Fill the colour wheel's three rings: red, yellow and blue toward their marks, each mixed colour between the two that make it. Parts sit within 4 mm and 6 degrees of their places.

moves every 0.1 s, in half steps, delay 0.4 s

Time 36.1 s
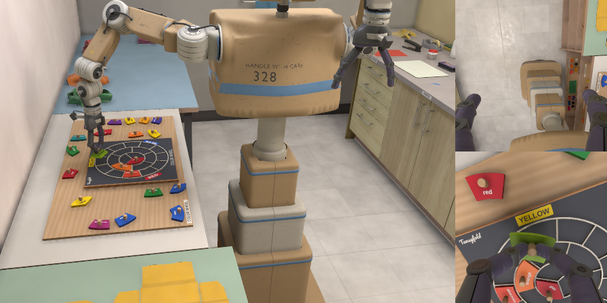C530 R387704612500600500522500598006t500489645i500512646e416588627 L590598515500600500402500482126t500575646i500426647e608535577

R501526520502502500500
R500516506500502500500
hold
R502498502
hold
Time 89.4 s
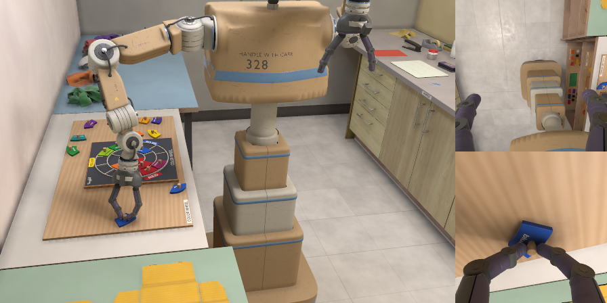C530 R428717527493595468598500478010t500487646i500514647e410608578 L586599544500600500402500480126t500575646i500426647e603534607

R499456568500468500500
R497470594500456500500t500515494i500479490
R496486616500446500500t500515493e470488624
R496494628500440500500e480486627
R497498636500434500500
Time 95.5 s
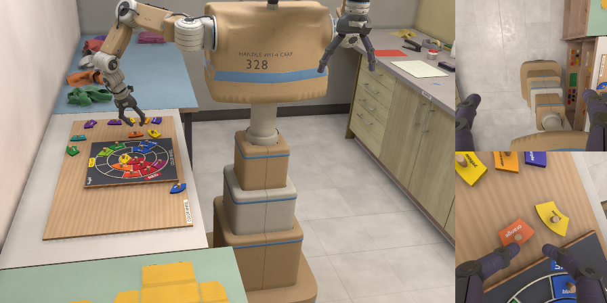C530 R409707668524593528592487463027t500478645i500522646e416594662 L586599544500600500402500480126t500575646i500426647e603535607

R500508504
hold
R502498500500500500500
R502496500
hold
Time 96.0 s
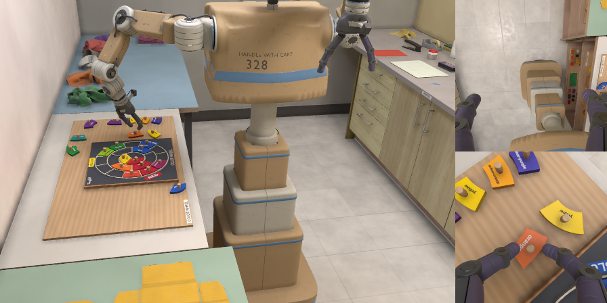C530 R408712670522591536586500449027t500478645i500522646e414600660 L586599544500600500402500480126t500575646i500426647e603535607

R502500502t500504500i500496500
R500510502
R498520500i500496500
R498524498t500503500i500496500e502534500
R502520500t500503500i500496500e508530506
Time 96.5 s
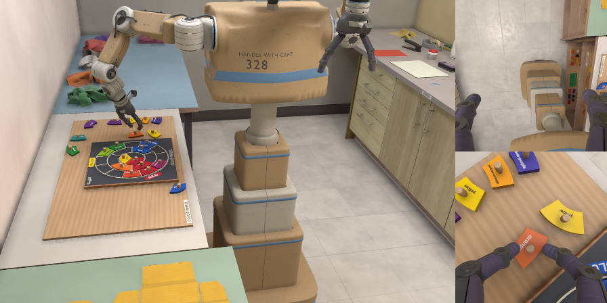C530 R408712670522591536586500448026t500478645i500521646e414601660 L586599544500600500402500480126t500575646i500426647e603535607

R502512502t500503500i500496500e506520504
Rt500503500i500496500e502506500
Rt500503500i500496500
R502494500t500503500i500496500
R502476500t500501500i500499500
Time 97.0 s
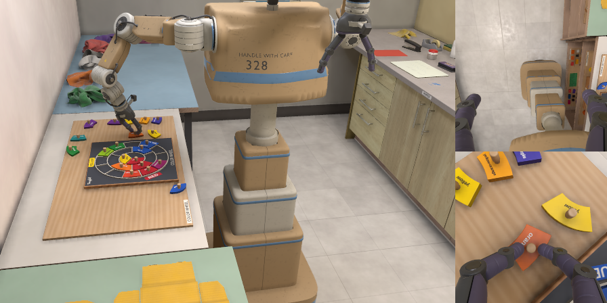C530 R408717670522591536586500448014t500484645i500515646e415607660 L586598544500600500402500480126t500575646i500426647e603535607

R502456496500502500500t500504498i500492496
R501444484500506500500t500510496i500483492
R500444466500510500500t500515493i500477488
R499458440500514500500i500479490
R498472416500520500500t500515493i500479490e470486457
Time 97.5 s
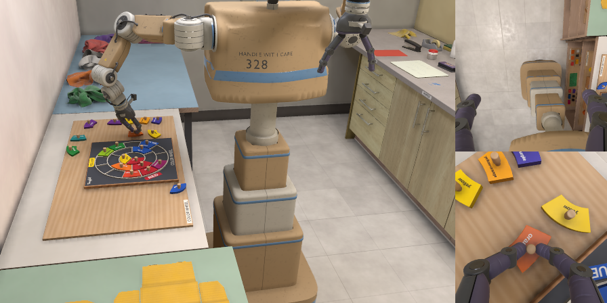C530 R407713670522591536585500448010t500486646i500512646e415603661 L586599544500600500402500480126t500575646i500426647e603535607

R497486396500526498500e461502444
R496494384500530498500e461516436
R496498380498530500500e464510428
R498498378498532500500e466514428
R498496378500532500500e472518425
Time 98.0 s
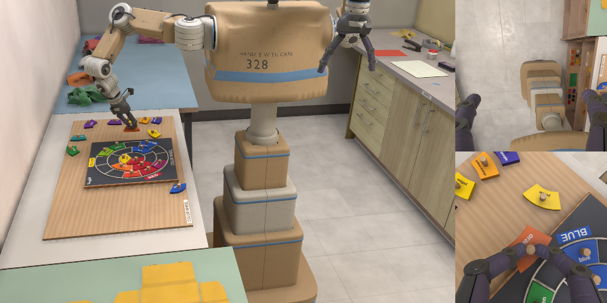C530 R407704652527591533577501436007t500487645i500510645e409597653 L586599544500600500402500480126t500575646i500426647e603535607

R498498378500532500500e476510417
R498498380498530500500e478510419
R498498382498530500500
R497496392498528500500
R497498408500524500500e496502428
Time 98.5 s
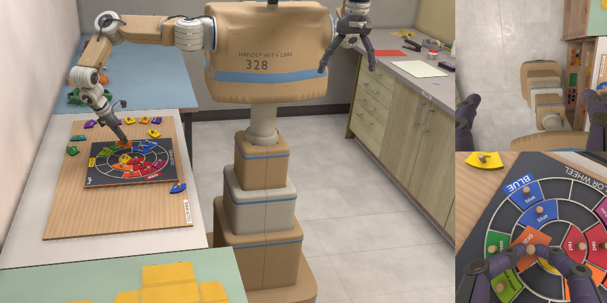C530 R406704619535591524556501417006t500487645i500510646e401601634 L586599544500600500402500480126t500575646i500426647e603535607

R498508426498518500500e497498432
R500518450498512500500e501496442
R501526472498508500500
R501526486
R500516496
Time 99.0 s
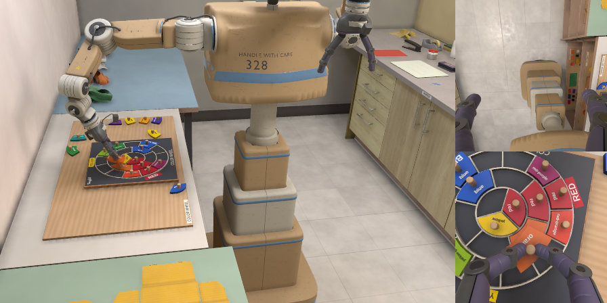C530 R405705592539591516536501407006t500487645i500510646e399603615 L586599543500600500402500480126t500575646i500426647e603535607

hold
R502496504500502500500
hold
hold
R502496500502494500500
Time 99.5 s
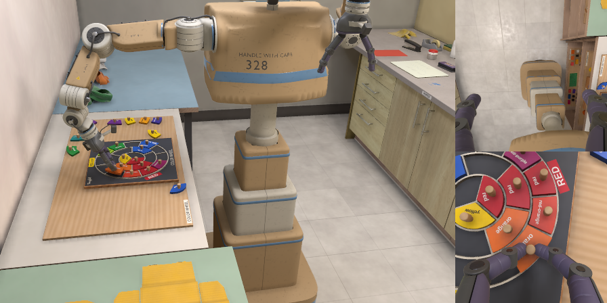C530 R405711588540591514533500405006t500487645i500510646e400603607 L586599544500600500402500480126t500575646i500426647e603535607

R504498500504488500500
R502502500502490500500
R502506502
R502508504
R502510502500500500500
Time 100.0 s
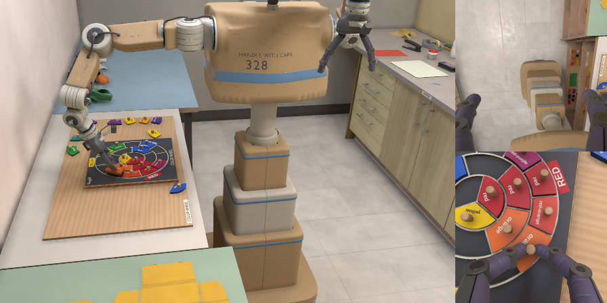C530 R405710587540590516535501406006t500487645i500510646e400603605 L586599544500600500402500480126t500575646i500426647e603535607

R502508502
R502506502
hold
R500498502
hold
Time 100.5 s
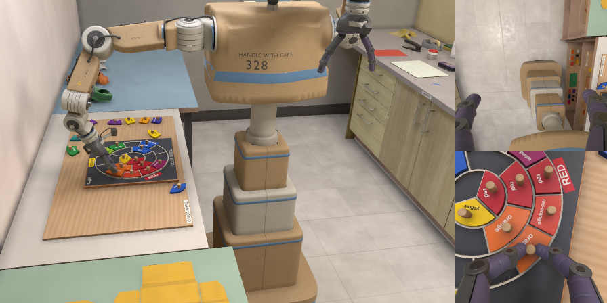C530 R405714588540590518537502407006t500487645i500510646e401604602 L586599544500600500402500480126t500575646i500426647e603535607

hold
Rt500511495i500484493
R502496502t500504499i500494498
Rt500499500i500501500
R502492502t500497500i500503500
R502480502t500495500i500505500
R504464506500498500500t500491500i500510500
R507460518500492500500t500493500e493486528
R510466534500482500500t500496500e495484526
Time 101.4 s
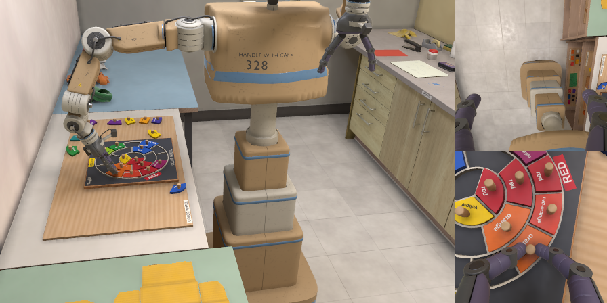C530 R405714587540590518537502407010t500486645i500512646e401604601 L586599544500600500402500480126t500575646i500426647e603535607

R517480563500468500500i500502501
R524490587500454498500
R531496611500442498500
R534496626500434500500
R536496630500432500500
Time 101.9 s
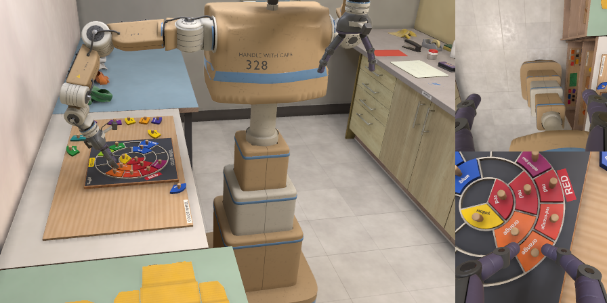C530 R406707592538590521546501411028t500477645i500522646e399601610 L586598544500600500402500480126t500575646i500426647e603535607

R537496632500432498500e504478546
R537498632500432498500e506484542
R534498626500434500500
R527496597500450500500
R519494563500468500500
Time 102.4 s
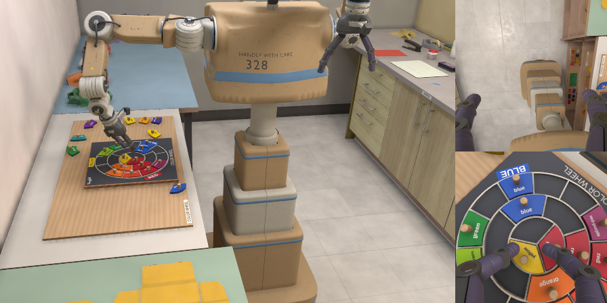C530 R414707622522590537585501448028t500477645i500522647e400594623 L586599544500600500402500480126t500575646i500426647e603535607

R512496543500478500500
R508496540500478500500e500498496
R508498540498478500500e493496438
R512500541498478500500e489506402
R516498549500476500500e495532400
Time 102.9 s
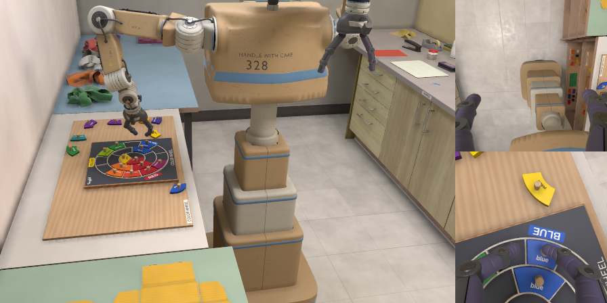C530 R420706647504590543600500490028t500477645i500522647e401592629 L586599544500600500402500480126t500575646i500426647e602536607

R519498561498470500500
R522500571498464498500
R519506569498466500500
R515518561498472500500e520610499
R512522543498482500500e517580515
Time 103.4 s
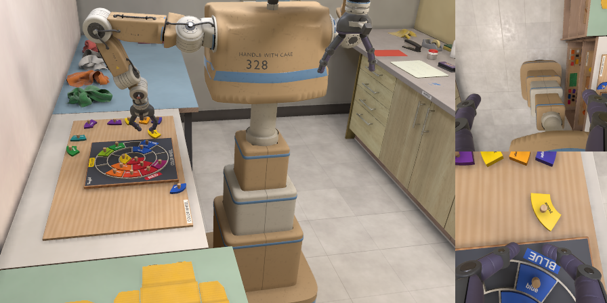C530 R422707659495590543599500512028t500477645i500522647e399598608 L586599543500600500402500480126t500575646i500426647e603535607

R507518524498490500500e511544515
R504510510498494502500e504520508
hold
hold
hold
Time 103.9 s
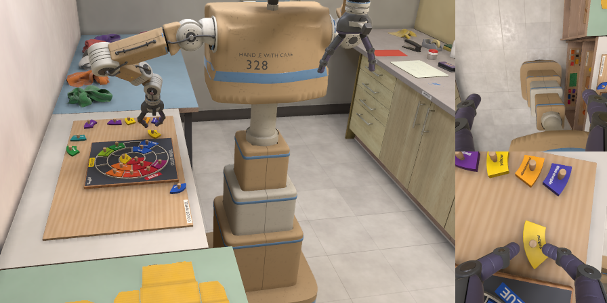C530 R426711673485591540593499536028t500477645i500522647e403621606 L586599544500600500402500480126t500575646i500426647e602536607

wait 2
R500510502t500504501i500494500
R498522502e500504504
R500526502t500504500i500494499
R500520502t500506500i500494500
R502512500t500506500i500494500
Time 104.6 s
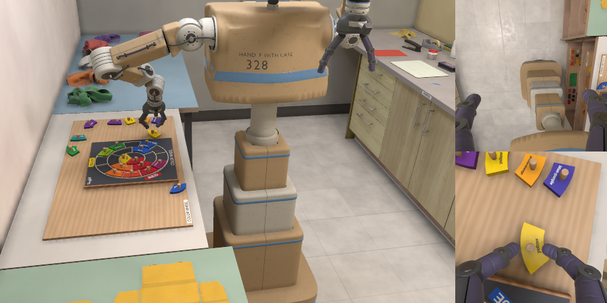C530 R426712674484591539593500537028t500477645i500522647e404623607 L586599544500600500402500480126t500575646i500426647e603535607

Rt500505500
Rt500505500i500496500
R500494504t500506497i500491496
R500478502t500511494i500483491
R500458500500502500500i500482491e484458509
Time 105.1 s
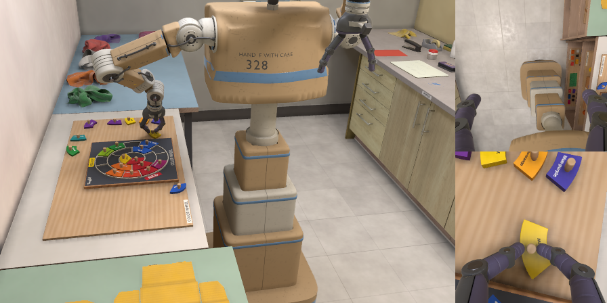C530 R426717673484591539593500537011t500485646i500513647e404625607 L586599544500600500402500480126t500575646i500426647e603535607

R495446486500504500500t500506497i500490495e478432505
R487444471500506500500t500506498i500491497e480414493
R475456445498508498500t500507498i500490496
R466474426498512498500t500506498i500491496
R457488408500516500500t500508497i500488495
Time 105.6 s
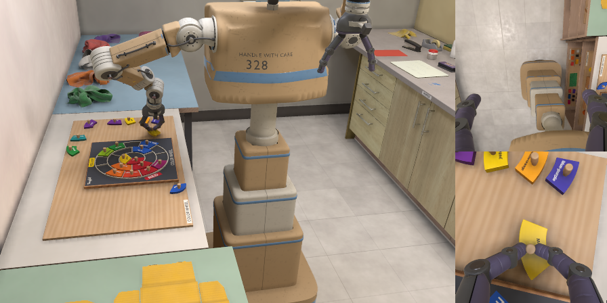C530 R426712673484590540593500537007t500487645i500511646e402617608 L586599544500600500402500480126t500575646i500426647e603535607

R451494396502518500500t500507497i500489495
R447496396502518500500t500509496i500487494
R447496396502520502500t500507497i500489495
R447496394500520502500t500506498i500491496
R449496392500518500500
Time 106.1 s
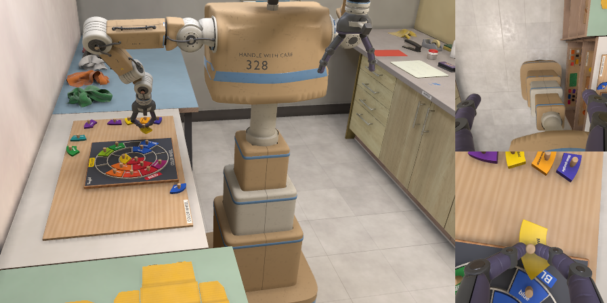C530 R417704654489591540596500527008t500487646i500511646e400591604 L586599543500600500402500480126t500575646i500426647e602535607

R455496404500516500500
R462500416500514500500
R471510435500512500500
R478520455500508500500
R487528473
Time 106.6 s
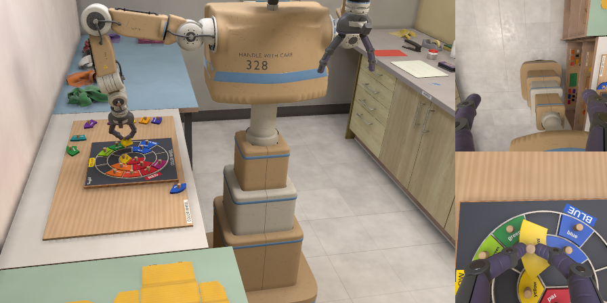C530 R404704626496591542600500510008t500487646i500511646e401585603 L586599544500600500402500480126t500575646i500426647e603535607

R493528486500502502500
R500516496
hold
hold
R502502502500498502500
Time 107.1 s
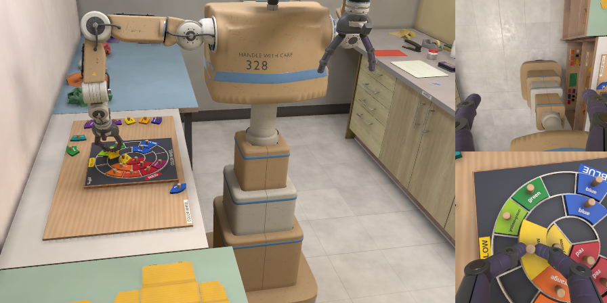C530 R397709612500591542600499502008t500487646i500511646e401594601 L586599544500600500402500480126t500575646i500426647e603535607

R504506502502496506500
R504510502
R504514502
R502512502
R502508502
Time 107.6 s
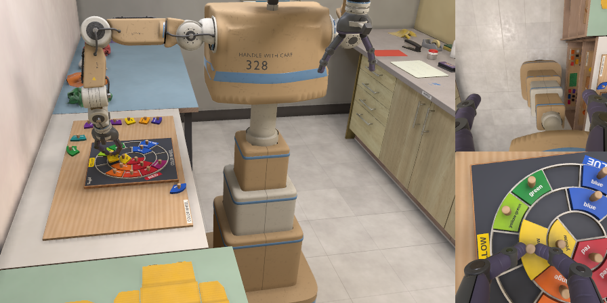C530 R397711612498590543600501502008t500487646i500511646e401596600 L586599544500600500402500480126t500575646i500426647e603535607

R500502502
hold
Rt500508496i500488495
hold
Rt500507497i500490496
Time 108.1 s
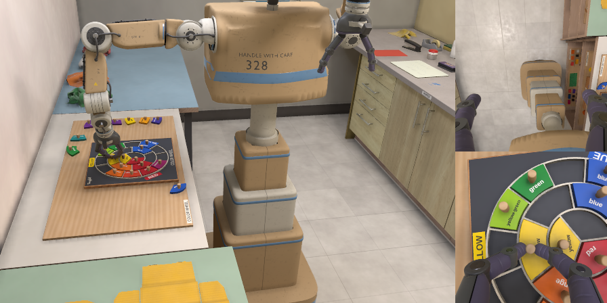C530 R398714611496590544600503503008t500487646i500511646e401599600 L586599544500600500402500480126t500575646i500426647e603535607

Rt500502500i500497499
Rt500499500i500501500
R502496502t500497500i500504500
R502496502498500500500t500495500i500505500
R500486504490500498500t500491500i500510500
R500472506478500497500t500494500
R502454508464500498500
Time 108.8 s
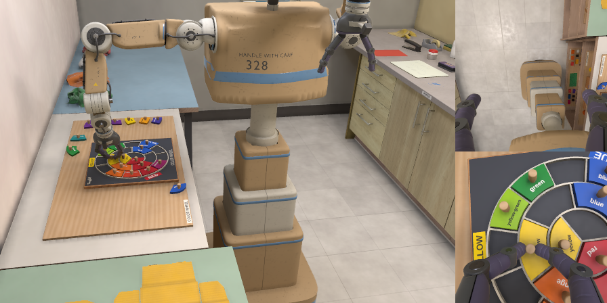C530 R397714611496590543600503503011t500485646i500512646e401599600 L586599544500600500402500480126t500575646i500426647e603535607

R502444508454500496500
R502444506454500494500
R502452506460500496500
R502466504472500497500
R500478502482500499500
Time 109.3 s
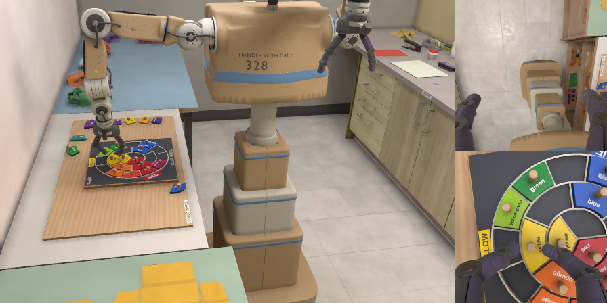C530 R397707612498598522600502503028t500478646i500522646e402582604 L586599544500600500402500480126t500575646i500426647e603535607

hold
hold
hold
hold
hold
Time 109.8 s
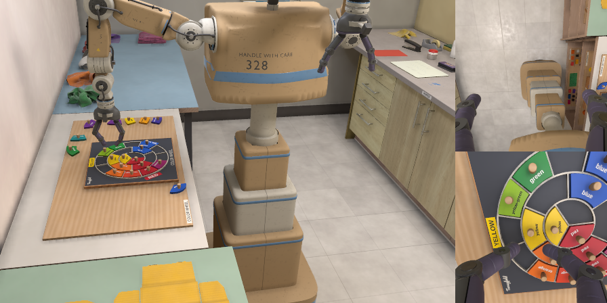C530 R397700611500600500600500503028t500478646i500522646e404573609 L586599544500600500402500480126t500575646i500426647e603535607

hold
R502498504
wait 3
B497500500
B487500500
B474500500
B461499500
B449499499
B442499499
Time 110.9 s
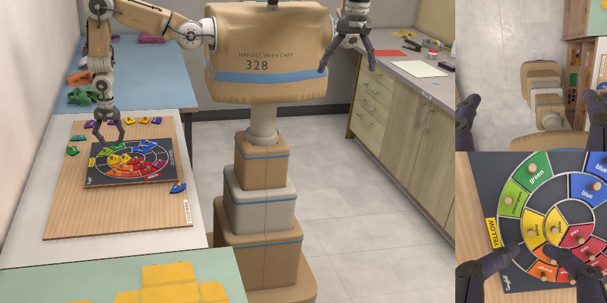C530 R397700612500600500600500503028t500478646i500522646e404573611 L586599544500600500402500480126t500575646i500426647e602535609

R502498500 B437499500
B436499500
B439499499
B445499499
B454499500
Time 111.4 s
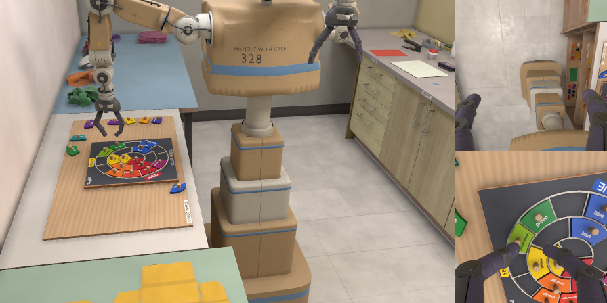C530 R392700637500600500600500503028t500478646i500522646e398573637 L580598569500600500402500480126t500575646i500426647e597535635

B466499500
B479500500
hold
hold
hold
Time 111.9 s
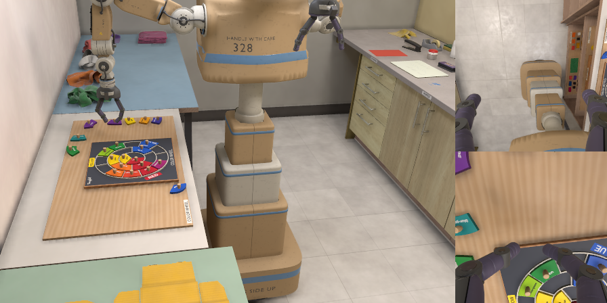C530 R386700665500600500600500503028t500478646i500522646e392573663 L574598596500600500402500481126t500575646i500426647e591535660

hold
hold
R486502503500508500500
R470506495500518500500
R449510488500528500500
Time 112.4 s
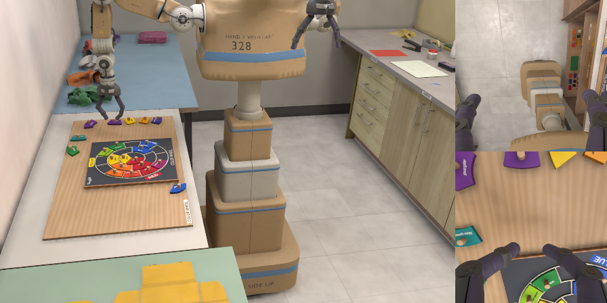C530 R386700667500600500600500502028t500478646i500522646e392573665 L574599598499600500402500481126t500575646i500426647e591535662

R435512485500536500500
R417514484500546500500
R405516483498552502500
R407514483498550502500
R419514484500544502500
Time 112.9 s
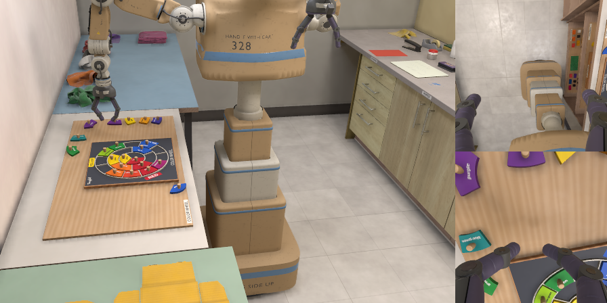C530 R378702665500600500599500488028t500478646i500522646e391577664 L574599599500600500402500481126t500575646i500426647e591535662

R441520489500536502500
R462526494500528502500
R480522497500518502500
R492514500500510502500
R500506500498506500500
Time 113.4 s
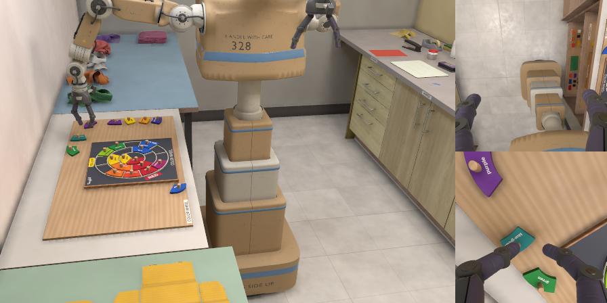C530 R355707661500600500585500448028t500478646i500522646e388589663 L574599599500600500402500481126t500575646i500426647e591535662

R502500502498502500500
hold
hold
hold
hold
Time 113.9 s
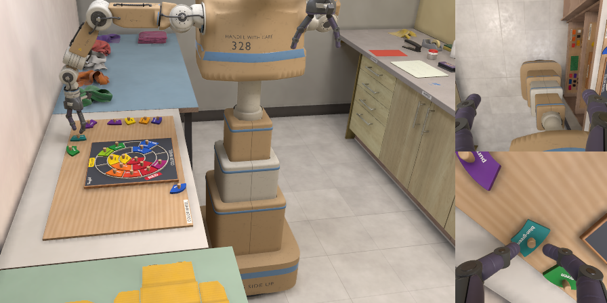C530 R351712660500600500578500437028t500478646i500522646e388595662 L574599599500600500402500481126t500575646i500426647e591535662

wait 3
R500508500t500504500i500496500
R498520498
R498524498t500504500
R500520500t500504500i500496500
R502510502t500504500
R502502502t500504500i500496500
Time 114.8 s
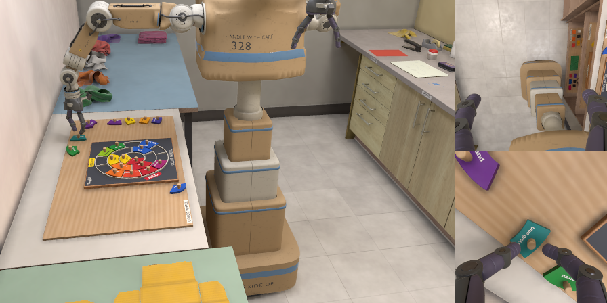C530 R351714659500600500578500438023t500480646i500520646e388598661 L574599599500600500402500481126t500575646i500426647e591535662

Rt500504500i500496500
R502494502t500504500
R502476502t500504500i500496500
R504456502500496500500t500501500i500499500
R512442499500486500500t500505497i500490496
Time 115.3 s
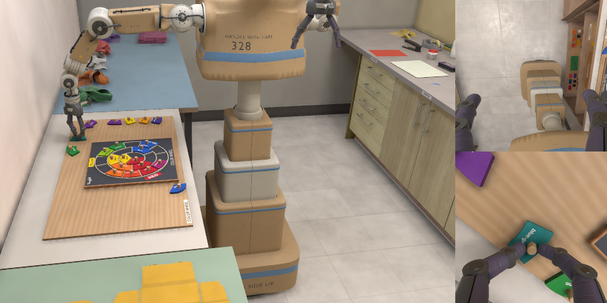C530 R351717659500600500578500438012t500486646i500515646e388601660 L574599599500600500402500481126t500575646i500426647e591535662

R520442497500474500500t500511495i500482492
R532454494500456500500t500515493i500477489
R544470492500438500500
R552486489500424500500t500515493
R558494489500414500500
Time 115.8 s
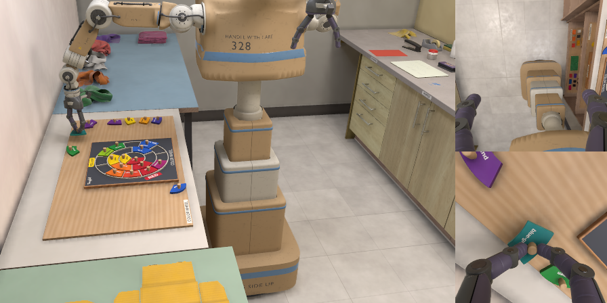C530 R352707659500600500584500445008t500489645i500513646e388590663 L574599599500600500402500481126t500575646i500426647e591535662

R562496489500410498500
R563496487500408498500
R563496487500406500500
R561498487500408500500
R559498487500408500500e504492494
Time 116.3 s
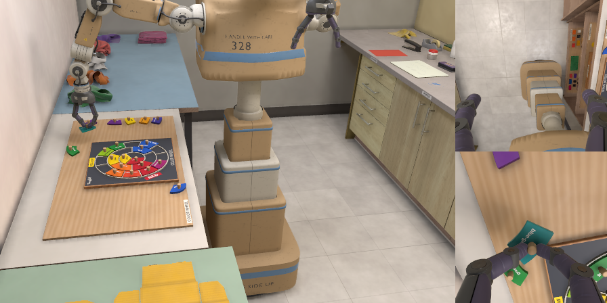C530 R366704656500600500599500511006t500489645i500512646e390581661 L574599599500600500402500481126t500575646i500426647e591535662

R561498487500408498500
R561496487500408498500
R562496489500408500500
R562496489498410500500
R562498489500408500500
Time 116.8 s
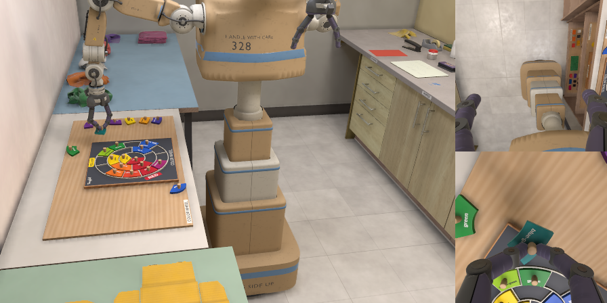C530 R381704652500600500559500581006t500489645i500512646e391578658 L574599599500600500402500481126t500575646i500426647e591535662

R561498487500406500500
R561498487500410498500
R558496489500418498500
R548498492498430500500
R538508492498444500500
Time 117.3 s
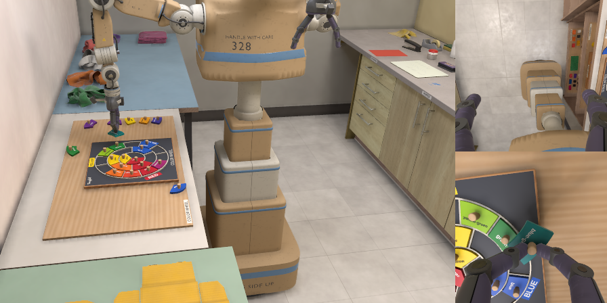C530 R397704648500600500480500598006t500489645i500512646e392578655 L574599599500600500402500481126t500575646i500426647e591535662

R530520497500458500500
R518526499500474500500
R510526500500486500500
R504516500
R502504502
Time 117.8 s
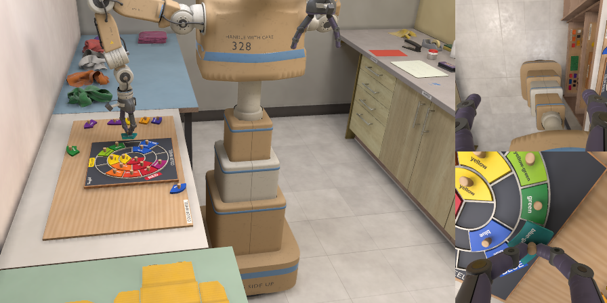C530 R409706645500600500429500570006t500489645i500512646e391583654 L574599599500600500402500481126t500575646i500426647e591535662

hold
hold
R502500502498500504500
R504506502498500506500
R506510504
R502512504
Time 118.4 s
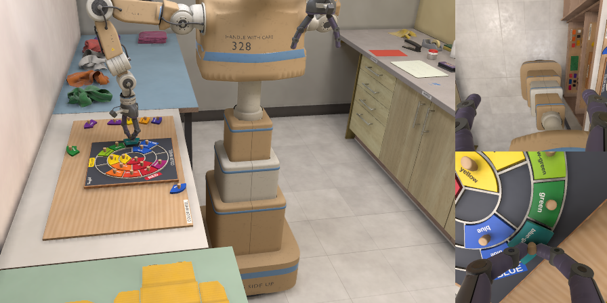C530 R410710645500600500425500566006t500489645i500512646e390587654 L574599599500600500402500481126t500575646i500426647e591535662

R500512504
R500508502
R502502502
hold
hold
